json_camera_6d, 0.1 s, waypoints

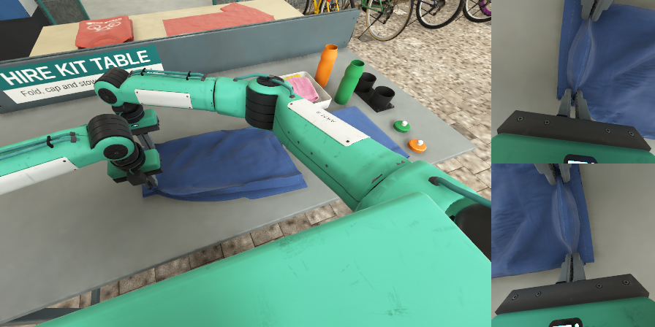R -308 -55 659, 3 63 77, -96 24 -16, 3. L -270 55 583, -3 51 86, 96 -23 17, 9. Base. Camera 541, 0 -58 -82
{"right": {"position": [-0.308, -0.055, 0.659], "rotation": [0.292, 0.733, -0.614, -0.956, 0.245, -0.163], "gripper": 0.003}, "left": {"position": [-0.270, 0.055, 0.583], "rotation": [-0.284, -0.827, 0.485, 0.958, -0.229, 0.170], "gripper": 0.009}, "base": [0.000, 0.000, 0.000]}

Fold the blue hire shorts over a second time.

{"right": {"position": [-0.296, -0.073, 0.639], "rotation": [0.280, 0.737, -0.615, -0.960, 0.236, -0.154], "gripper": 0.000}, "left": {"position": [-0.258, 0.036, 0.563], "rotation": [-0.285, -0.830, 0.480, 0.958, -0.231, 0.169], "gripper": 0.005}, "base": [0.000, 0.000, 0.000]}
